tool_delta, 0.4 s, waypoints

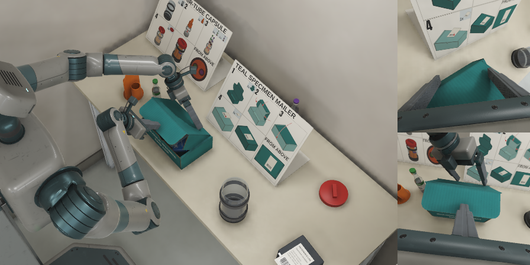R -178 1720 1176, 52 74 42, 63 -1 -77, 0. L -35 1803 1270, 40 87 -29, 26 -41 -87, 124. Base. Camera 2697, -1 83 55, 100 1 0

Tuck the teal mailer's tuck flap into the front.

R488500526500503500500 L497501501501500499500 B500500500
